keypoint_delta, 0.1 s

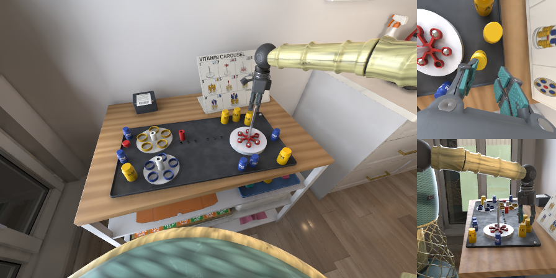R 227 462 694, 1 100 3, 27 -3 96, 44. Camera 1373, 0 71 70, 100 0 0

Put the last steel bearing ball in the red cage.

R527513522510500530491497495
